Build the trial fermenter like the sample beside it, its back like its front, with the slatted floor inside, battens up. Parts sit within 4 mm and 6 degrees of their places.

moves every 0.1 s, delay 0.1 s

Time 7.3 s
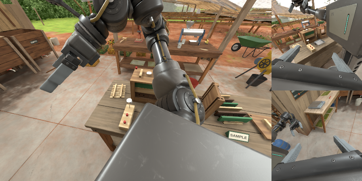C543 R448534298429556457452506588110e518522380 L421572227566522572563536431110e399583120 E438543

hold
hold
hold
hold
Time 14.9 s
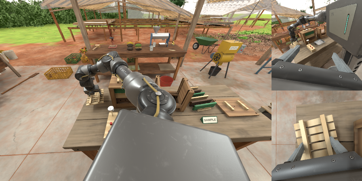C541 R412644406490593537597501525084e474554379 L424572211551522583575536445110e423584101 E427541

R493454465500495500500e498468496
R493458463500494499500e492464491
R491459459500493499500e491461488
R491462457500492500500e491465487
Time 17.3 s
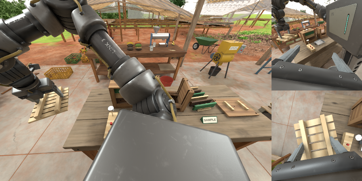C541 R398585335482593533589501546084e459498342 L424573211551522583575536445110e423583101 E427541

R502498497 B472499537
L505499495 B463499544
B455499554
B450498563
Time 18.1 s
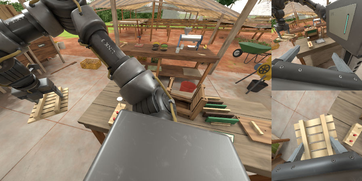C541 R398585335482593533589500546084e459499341 L424573210551522583575536445110e423583101 E427541

B449498570
B456498561
B463499552
R498502503 B471499542
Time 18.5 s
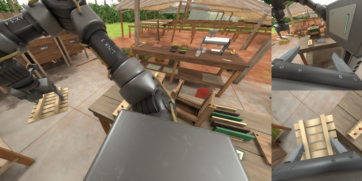C541 R397584335482593533589501546084e458499342 L423572211551522583575536445110e422583102 E427541

R498501503 B481500527
R499501503 L498500502 B491500514
R500501504 L498500503 B496500502
R499502503 B493500492
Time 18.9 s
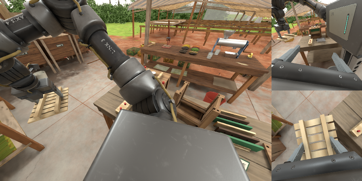C541 R397584335482593533589501546084e458499342 L423572211550522584575536445110e422583102 E427541

B486500481
B478501468
R506496499 L506498499 B472501456
B466502446
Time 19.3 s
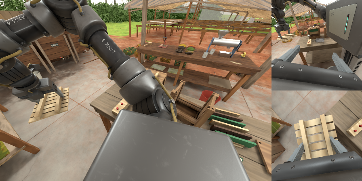C541 R398585335483593533589500546084e460499342 L424573211551522583575536445110e424583101 E427541

R503499502 B460503437
R501500502 L499500502 B455503429
B451504425
B448504421
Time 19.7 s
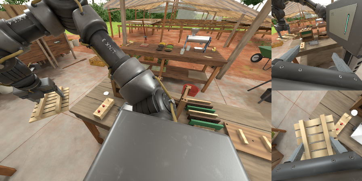C541 R399585335483593533589500546084e460499342 L424573211551522583575536445110e423584101 E427541

B445505416
R502498499 B444505416
B444505415
B445505418
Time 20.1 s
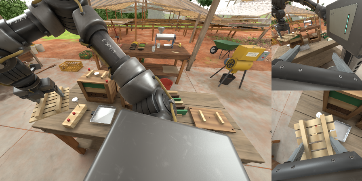C541 R398585335482593533589501546084e459499342 L423572211551522583575536445110e422584101 E427541

B445505418
B447505422
B451504429
B455504435
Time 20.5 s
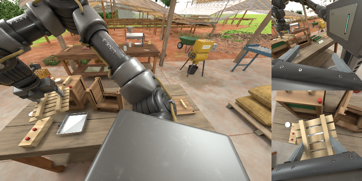C541 R398585335482593533589501546084e459499342 L423572211551522583575536445110e422584101 E427541

B460503442
B465503449
R498500499 B471502459
R498500499 B477502467
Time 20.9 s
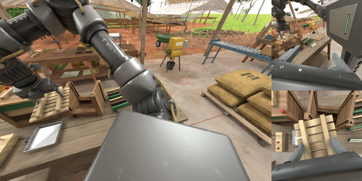C541 R398584335482593533589501546084e459499342 L423572211551522583575536445110e422584101 E427541

L500500499 B485501478
R498500498 L499501498 B492501488
R497500498 B500501492
B509501483
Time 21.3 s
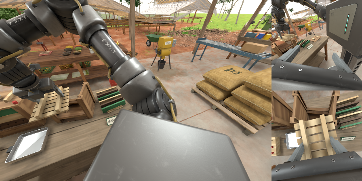C541 R398584335482593533589501546084e458499342 L423572211551522583575536445110e422584101 E427541

L498500500 B521501466
R499501503 B530500446
L497500505 B538498430
R499503506 B544497421
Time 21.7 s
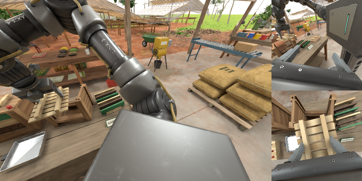C541 R398584335482593533589500546084e458499343 L423572211550522584575536445110e422584102 E427541

L499500504 B547497420
B547497420
B544497423
R502498499 B539497431
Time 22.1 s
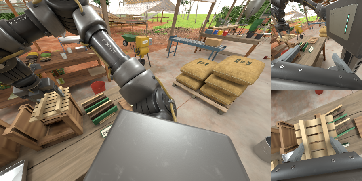C541 R399585335482593533589500546084e460499342 L424573211551522583575536445110e423584101 E427541

B532498444
R502498499 B523498460
L503499498 B512499478
R502497496
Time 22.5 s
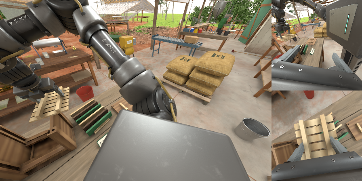C542 R399585335482593533589501546084e460499342 L424573211551522583575536445110e423584101 E427541

L504499495
R502497496
hold
hold
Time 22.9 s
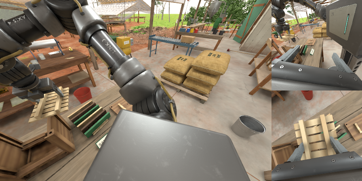C541 R398584335482593533589501546084e458499343 L423572211551522583575536445110e422584102 E427541

hold
hold
hold
B500500500 E504500
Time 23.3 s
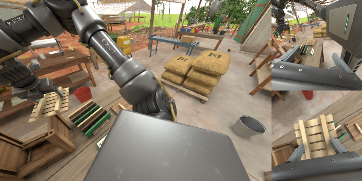C541 R398585335482593533589500546084e459499342 L424573211551522583575536445110e423583101 E427541

E521501
E550503
E585506
E616508
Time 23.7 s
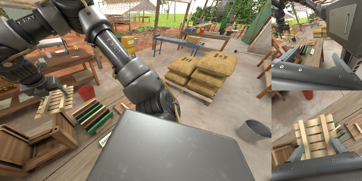C542 R405585342485593534592501540084e467499345 L422572216556522580571536440110e414583107 E430541

E638510
E649511
E645511
E628509
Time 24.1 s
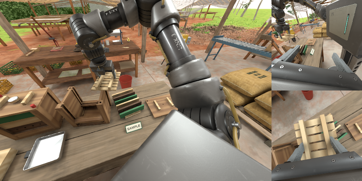C544 R473584377503593537599501489084e528498349 L426572259588522541532536412110e364583169 E460543

E599507
E562504
hold
hold
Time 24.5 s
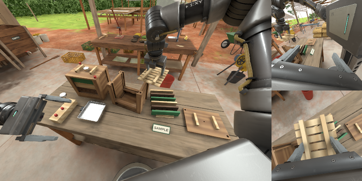C546 R542583376520593532584501446084e578497326 L446571293598522497489536407110e351582239 E487545

hold
hold
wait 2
R494498501500497500500
R487496504500493500500
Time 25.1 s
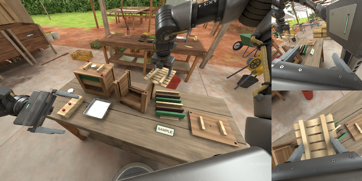C546 R548583374521593531581501442084e582497323 L449571295597522493485536408110e351582246 E489545

R475497507500485500500
R467499510500477500500
R464501511500470500500
R466502510501467500500
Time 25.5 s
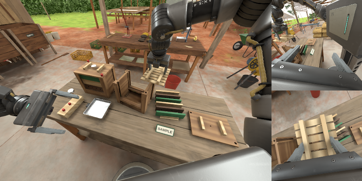C546 R540583377515593534591500459084e578498324 L449571295597522493485536408110e351582246 E489545

R468503509501465500500e500503502
R470504507500465500500e501504503
R471504507500466500500e502506504
R471506506500466501500e503509506
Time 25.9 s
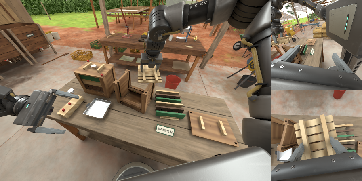C546 R526584381499593537600500505084e577499325 L449571295597522493485536408110e351582246 E489545

R472507506501466501500e501510506
R473509506501466500500e498511507
R473511506500465500500
R472514505500466500500e494521514
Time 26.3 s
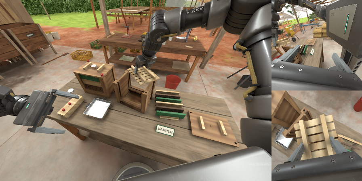C546 R515587384481593533587500550084e577503328 L449571295597522493485536408110e351582246 E489545

R473520505500468501500
R477525504501471501500
R486523503501480500500
R493518500500488500500
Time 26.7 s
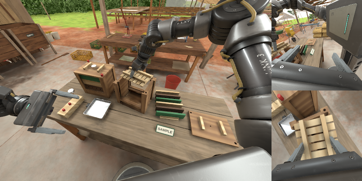C546 R504595386468593521556500583084e574512333 L449571295597522493485536408110e351582246 E489545

R498509499500495500500
hold
hold
hold
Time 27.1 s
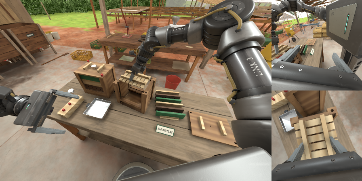C546 R502600386466592518547500588084e573515335 L449571295597522493485536408110e351582246 E489545

hold
R500504500
R500508501
R501512501
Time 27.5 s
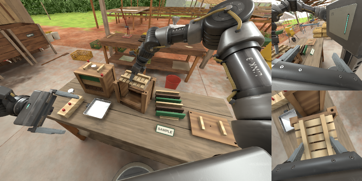C546 R502601386466592518547500588084e573516335 L449571295597522493485536408110e351582246 E489545

R501513501
R501517500
R500523499e500519507
R500533499e500528510
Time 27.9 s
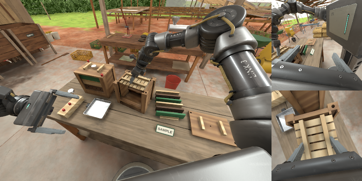C546 R503607387467592518547500588084e572519336 L449571295597522493485536408110e351582246 E489545

R500542500
R501546500
R501547500
R500547499
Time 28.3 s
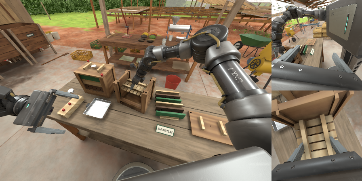C546 R503624386466593518547500588084e572531340 L449571295597522493485536408110e351582246 E489545

R500545499
R500536499
R501527500
R501518500
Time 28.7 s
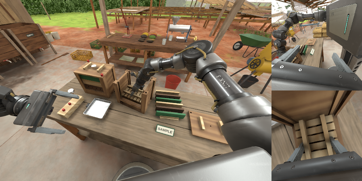C546 R503641386466592518547500588084e570543342 L449571295597522493485536408110e351582246 E489545

R501513499
R500510499e501511501
R499508500500500500516e501512501 Le500500500
R500505500e500509500
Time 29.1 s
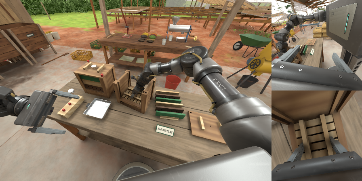C546 R503647386466592518547500588084e570549343 L449572295597522493485536408110e351583246 E489545

hold
hold
hold
hold
R500494500 L500504505500499501460
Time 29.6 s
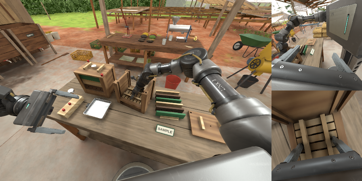C546 R503647386466592518547500588100e570550343 L449571295597522493485536408110e351582246 E489545

R500487500 L500509512500497502460
R500473501 L499520523499492505460
R501463500 L499530531499486508460
R500452500 L498538538498480512460
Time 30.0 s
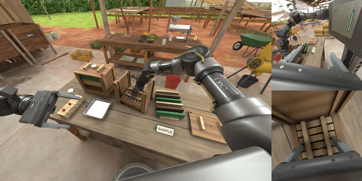C546 R503642386466592518547500588100e571547343 L449575300597525497488535407086e352583248 E489545

R500447500 L496542540496475515460
R500444500 L495542539494472517500
R500445500 L495539535493471516500
R500445500 L495537532491471515500
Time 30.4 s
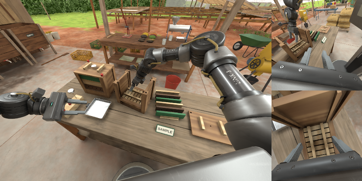C546 R503622387466592518547500588100e574534341 L448591315587543524512530405032e353585251 E489545

R502445501 L495536530489470515500
R512451501 L495535528488470514500
R525458503e517471487 L495535527487471512500e518491545
R539466505501502498500e524474486 L496536525485471510500e517479548
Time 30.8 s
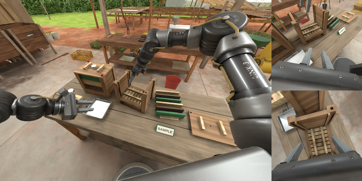C546 R504600387466592518547500588100e577521337 L446606327562563547543523413032e359587263 E489545

R549473507502505496500 L497536524484471509500e520471551
R553480507503508494500 L498537522484471507500e525471551
R554483508504509493500 L498539522483471506500e529472550
R550486507504508493500 L499544522483471504500e532475546
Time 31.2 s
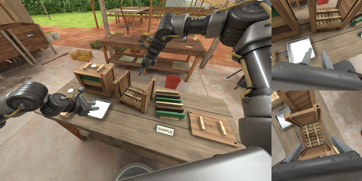C546 R522589389472593522552495585100e587512331 L445620337534580550572513432032e366578282 E489545

R544489505503506494500 L501546522483472502500e532481540
R532492504 L502547520486476500500e530489531
R520496502500501498500 L502544517489482499500e527501522
R508498501 L502533512493489499500
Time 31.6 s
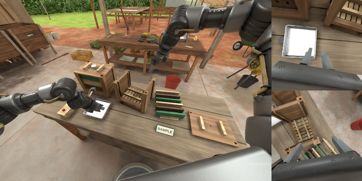C546 R540584391481594529559488580100e595507326 L445638346513591540592503462032e379570298 E489545

R502499500 L501521507496494499500
L500509502
L501503500
hold
